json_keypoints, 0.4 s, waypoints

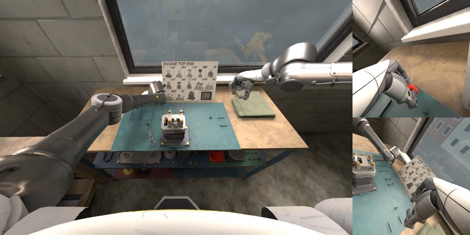R 578 -295 298, 0 0 -100, 82 57 0, 10, tips 17 32 122, 18 70 124, 7 47 80, -11 43 71. L 822 205 25, 6 1 -100, -50 -86 -4, 4, tips 17 -36 123, 18 -65 125, 7 -47 80, -11 -44 71. Base. Head 0 50. Camera 134 -2 667, 64 0 -77, 0 -100 0
{"right": {"points": [577.3, -295.3, 418.1, 565.3, -303.4, 298.1, 589.9, -286.4, 298.2], "thumb": [16.7, 32.4, 122.1], "index": [17.8, 69.8, 123.9], "middle": [7.0, 47.0, 80.0], "ring": [-11.1, 43.3, 71.0]}, "left": {"points": [814.4, 204.5, 144.3, 816.0, 194.7, 24.1, 828.1, 215.6, 25.0], "thumb": [17.1, -35.8, 123.2], "index": [18.3, -65.5, 125.0], "middle": [7.1, -46.8, 79.6], "ring": [-10.9, -43.6, 71.2]}, "base": [0.0, 0.0, 0.000], "head": [-0.002, 0.873]}

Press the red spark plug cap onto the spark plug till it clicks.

{"right": {"points": [577.8, -295.5, 418.4, 565.3, -303.9, 298.4, 590.7, -286.6, 298.5], "thumb": [16.5, 32.5, 122.2], "index": [17.3, 70.1, 124.5], "middle": [6.9, 46.4, 79.4], "ring": [-11.1, 43.3, 71.1]}, "left": {"points": [816.0, 204.2, 144.5, 817.9, 196.2, 24.4, 828.1, 213.4, 25.1], "thumb": [18.2, -48.5, 118.1], "index": [20.6, -53.4, 118.2], "middle": [7.1, -46.8, 74.8], "ring": [-10.9, -43.6, 66.5]}}
